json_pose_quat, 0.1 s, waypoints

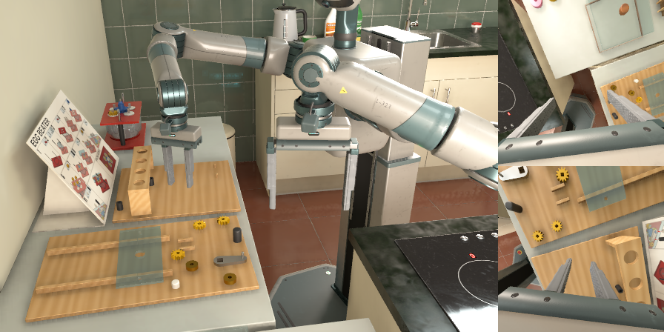R 554 -6 94, 0 -1 -100, 78 -62 0, 46. L 413 475 263, 0 0 -100, 91 -42 0, 128. Base. Camera 807 1164 743, -33 -83 -46, -93 37 -1
{"right": {"position": [0.554, -0.006, 0.094], "rotation": [0.003, 0.900, 0.436, -0.004], "gripper": 0.046}, "left": {"position": [0.413, 0.475, 0.263], "rotation": [0.000, -0.842, -0.539, 0.000], "gripper": 0.128}, "base": [0.000, 0.000, 0.000]}

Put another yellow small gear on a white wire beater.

{"right": {"position": [0.537, 0.076, 0.063], "rotation": [0.001, 0.889, 0.458, 0.000]}, "left": {"rotation": [-0.001, -0.844, -0.536, 0.002]}, "base": [0.000, 0.000, -0.001]}
